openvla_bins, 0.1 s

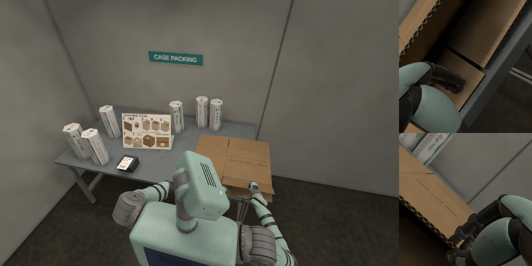R 334 356 1224, 2 37 93, 17 -92 36, 3, tips 12 25 104, 20 39 104, 3 42 104. L 157 433 1259, -1 80 60, -43 54 -72, 81, tips 13 10 103, 18 -89 104, 2 -88 105. Base. Camera 1157, 0 -77 -64

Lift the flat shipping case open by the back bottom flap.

128 126 128 128 128 128 0 128 129 128 128 127 127 128 128 128 128 128 128 128 128 128 255 128 128 128 128 128 128 128 127 128 128 128 128
